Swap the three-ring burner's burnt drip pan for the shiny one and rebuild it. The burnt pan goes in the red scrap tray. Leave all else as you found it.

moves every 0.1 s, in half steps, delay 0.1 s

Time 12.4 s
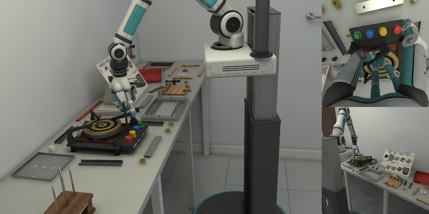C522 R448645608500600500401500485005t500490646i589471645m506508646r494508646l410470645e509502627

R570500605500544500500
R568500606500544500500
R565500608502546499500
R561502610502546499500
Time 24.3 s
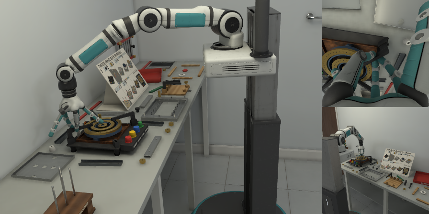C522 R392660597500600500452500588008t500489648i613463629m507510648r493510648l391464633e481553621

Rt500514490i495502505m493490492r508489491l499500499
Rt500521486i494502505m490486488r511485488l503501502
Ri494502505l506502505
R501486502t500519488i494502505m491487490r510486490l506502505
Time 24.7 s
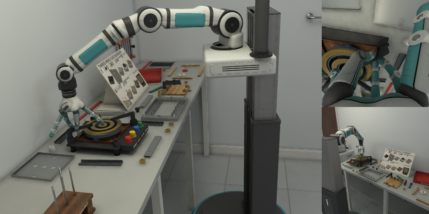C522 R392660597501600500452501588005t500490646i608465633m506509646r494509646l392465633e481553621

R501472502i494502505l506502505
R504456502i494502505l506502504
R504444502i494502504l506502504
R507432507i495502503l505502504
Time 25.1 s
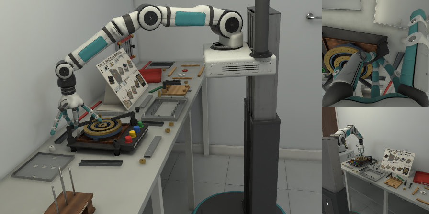C522 R392656597500600500452500588005t500490646i603467638m506509646r494509646l398467638e482550621

R514424515500502500500i497501502l506502504
R527428533500504500500i496501503l504502503
R542444552500506500500i495501503r509486489l501500500
R555466574500510500500i498501501l499500499
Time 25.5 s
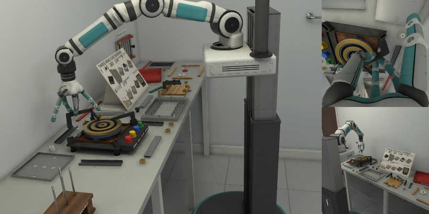C522 R396640601500600500454500589005t500490646i598468641m506509646r494509646l405469643e487531625

R569486589500512500500i502500499l499500499
R577496598500514500500i501500499r509486490l502501501
R581500600502514499500
R579500601502514499500i500499500l504501502
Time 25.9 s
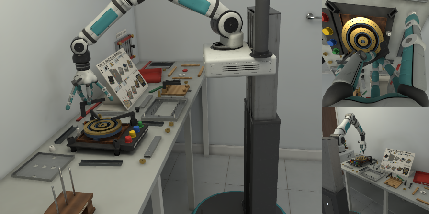C522 R408637618499600499461500592005t500490646i597469642m506509646r494509646l404469642e493518632

R578502600499514498500i498500501
R578500600499514498500
R579500601502512499500i501500500l502501501
R578500603502512499500i500501500l502501501
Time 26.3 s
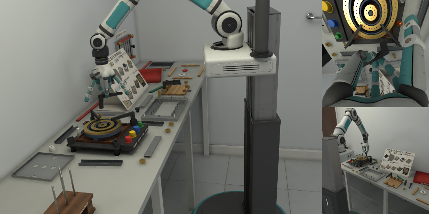C522 R427638642500600499472501596005t500490646i594469643m506509646r494509646l408470644e504505644

R576502604502514499500
R574502605500514500500i499500500l502500501
R571502604500514500500
R571500607502514499500i499500500
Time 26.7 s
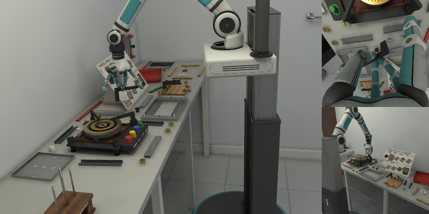C522 R443639664499600499482501598005t500490646i595469643m506509646r494509646l410471645e511499655

R571502607502514499500i497501501r508485490
R569502608502514499500
R566502607502514499500i496501502
R565500608500514500500
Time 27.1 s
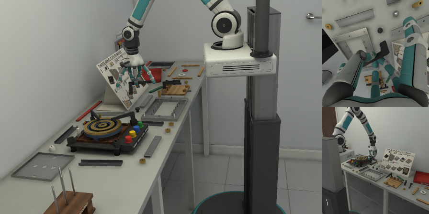C522 R458640687500600500492500600005t500490646i592470644m506509646r494509646l410471645e517497665

R563500609500514500500
R562502612502512499500
R559502611502512499500
R558502612502514499500
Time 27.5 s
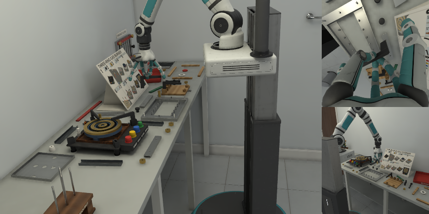C522 R472641711500600499502501600005t500490646i590471645m506509646r494509646l410471645e523497676

R558500612502514499500
R558500612502514499500
R557500611502514499500
R557502611502514499500
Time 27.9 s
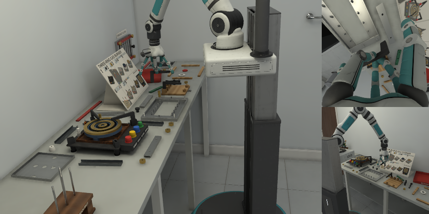C522 R484641735500600499513501599005t500490646i590471645m506509646r494509646l410471645e528501688

R555504612502514499500
R552514599500512500500
R543530581500510500500
R531550558502506499500
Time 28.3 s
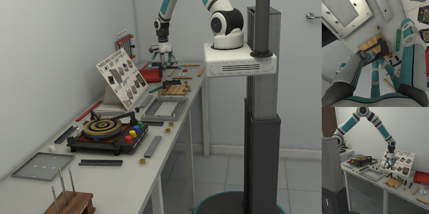C522 R496644758500600499522501597005t500490646i590471645m506509646r494509646l410471645e532509701

R519568535503504501500
R509564515
R504546502
R502522499502500499500
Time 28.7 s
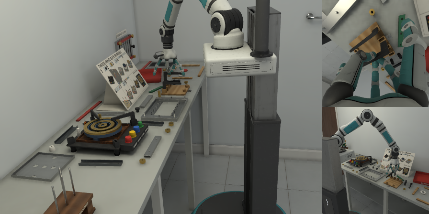C522 R499657765500600499525501597005t500490646i590471645m506509646r494509646l410471645e531516707

hold
hold
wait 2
R502498496
R500498493
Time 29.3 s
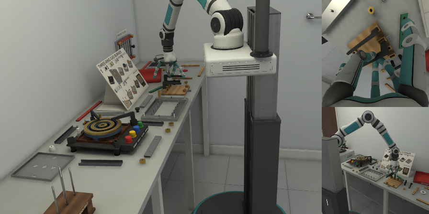C522 R499660765500600500525500597005t500490646i590471645m506509646r494509646l410471645e530519708

hold
Rm492486490
hold
R503496498
hold
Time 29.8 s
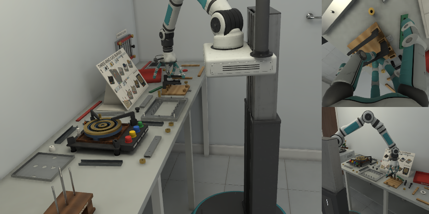C522 R499660765500600500525500597005t500490646i590471645m506509646r494509646l410471645e530518708

R502500496
R501504494
R501506494499500498500
R502506496
R502508496
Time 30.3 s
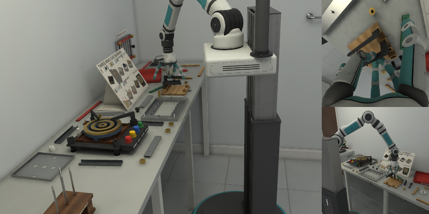C522 R499661764501600499525501597005t500490646i590471645m506509646r494509646l410471645e530519709

R503508498
R502506499
R501506497
R502508496
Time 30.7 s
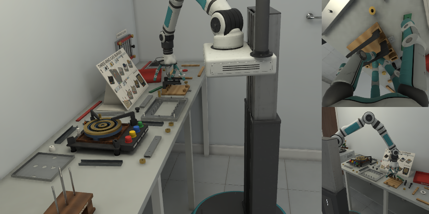C522 R499663764501600499525501597005t500490646i590471645m506509646r494509646l410471645e529521709

R502508496
R502506499
R502506499
R502506499
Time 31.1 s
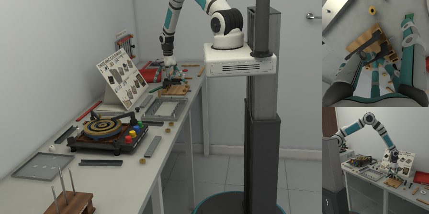C522 R499666764501600499525501597005t500490646i590471645m506509646r494509646l410471645e529522710

R501506497
hold
hold
R502500499t500515491m494488492r507488492
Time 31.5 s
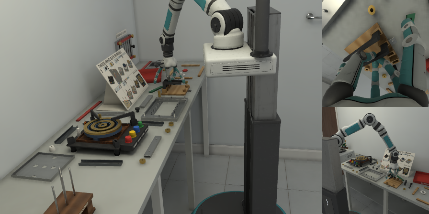C522 R499667764501600499525501597005t500490646i590471645m506509646r494509646l410471645e528523711

Rt500506497m498495497r503495497
R502500496t500499500m500501500r500501500
R501498497
R501486497m500501500r499501500
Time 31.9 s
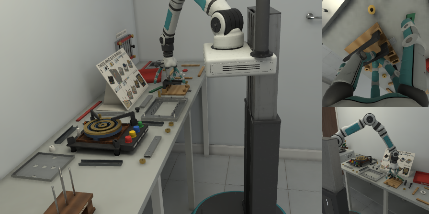C522 R499667764501600499525501597007t500489647i590471645m507509646r493509647l410471645e528524711

R501470497t500499499m501500499
R500448493500498500500t500498499m502501499r499501499
R497434483t500494499i507498496m503504499r497503499l493498496
R490440464500494500500i513496492m502504501l487496492
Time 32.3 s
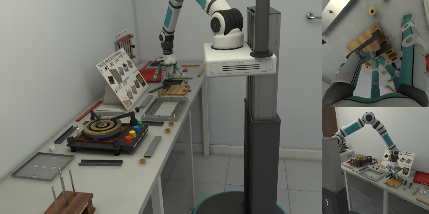C522 R499660763501600499524501597010t500487646i590471645m508511645r492511646l410471645e530517707

R481458443500492500500t500496500i518494488l482495489
R473476418500488500500t500499501i515495490r499502501l486496490
R465488397500484500500i511496491l489496491
R459492384498482501500i507498495l493498494
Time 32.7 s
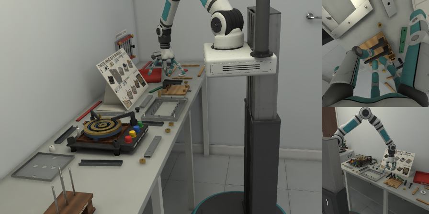C522 R494652749501600499517500599019t500482646i608465634m510514647r490514646l394466635e528508697

R458492383498482501500l495498496
R459494384500482500500i503499497
R461494383500482500500
R459494384498482501500
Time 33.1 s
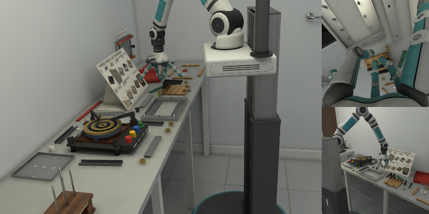C522 R485651728501600500505500600019t500483647i611464630m510514647r489514647l387463629e524503687

R459492384498482501500
R461494383498482501500
R459494384499482503500l500500499
R459494384498482501500
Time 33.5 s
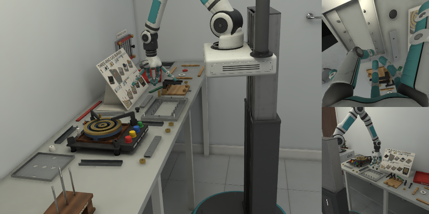C522 R476650702501600500491500600019t500483647i612463629m510514647r489514647l388463630e519499674

R459492384498482501500l499500499
R457492385498482501500
R460494386498482501500l498499498
R460494386498482501500l496499497
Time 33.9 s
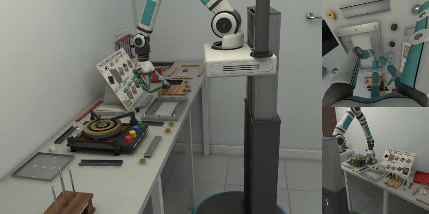C522 R465649674501600500476500597019t500483647i612463629m510514647r489514647l390464631e513498658

R457494385498482501500l497499497
R457494385498482501500l498499498
R458494387498482501500
R461492392498482501500
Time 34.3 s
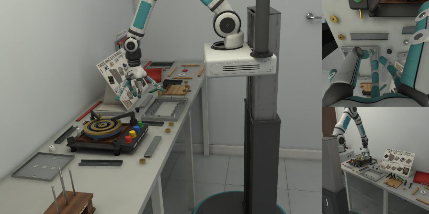C522 R456648649500600501463499593019t500483647i612463629m510514647r489514647l387463629e510499645

R464494400498484501500
R472506421498488501500
R481516446498490501500
R490524473
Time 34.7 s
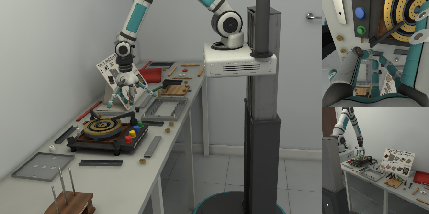C522 R449648631500600501454499589019t500483647i612463629m510514647r489514647l387463629e507502637

R496524490
R502516499
R501504502
hold
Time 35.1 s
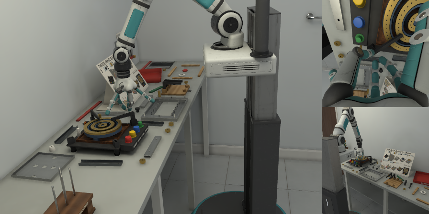C522 R448653627500600500452500588019t500483647i612463629m510514647r489514647l387463629e504505635

hold
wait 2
R503498505
hold
R503498505
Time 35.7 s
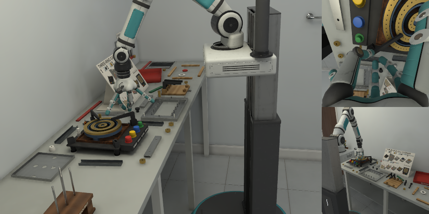C522 R448653627500600500452500588019t500483647i612463629m510514647r489514647l387463629e504505635

hold
hold
R503514501
R503528501
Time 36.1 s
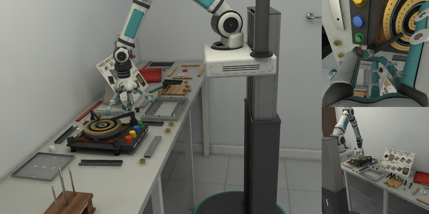C522 R448653627500600500452500588019t500483647i613463629m510514647r489514647l387463629e504505635

R503532501
R501526502t500502500m499498500r501498500
R501514502t500505500m497496500r503496500
Rt500505500m497496500r503496500
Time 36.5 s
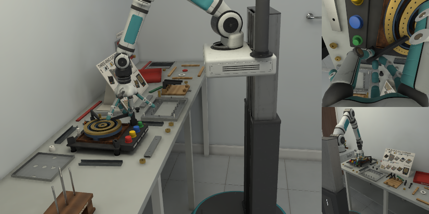C522 R448660627500600500452500588018t500484647i613463629m510514647r490514647l387463629e500509635

Rt500505500m497495500r504495500
R504498502t500505500m497495500r504495500
Rt500506500m497495500r504495500
Rt500504498m498497498r503497498
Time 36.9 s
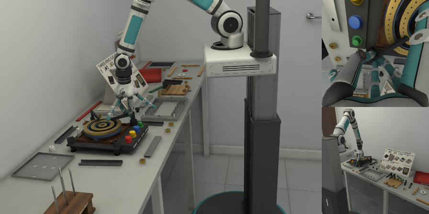C522 R448660627500600500452500588008t500488648i613463629m507510648r493510648l387463629e500509634

Rt500511493i496502503m494492493r506491493l502501502
Rt500517487i494502505m490487488r510486488l505502505
Rt500520486i494502505m489485488r511485488l507503506
R503496501i494502505l507502506
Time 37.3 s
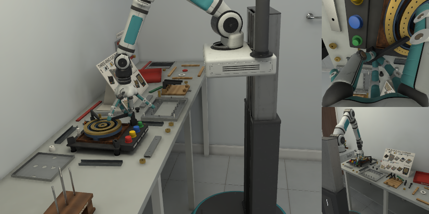C522 R448660627500600500452500588005t500490646i608465633m506508646r494508647l391465633e500510634

R503484501i494502505l506502505
R501468502i494502504l506502505
R501454502i494502504l506502504
R502442503500498500500i494502504
